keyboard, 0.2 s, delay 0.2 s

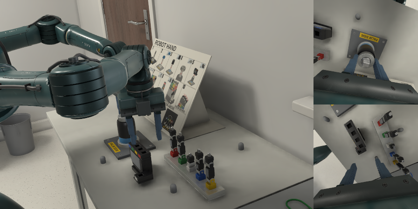R -70 421 881, 1 100 1, 99 -1 17, 56. L -148 459 1133, 0 100 1, -47 0 88, 44. Base. Camera 567, -4 36 93, 99 10 0

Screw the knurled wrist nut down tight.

L> e8 x10
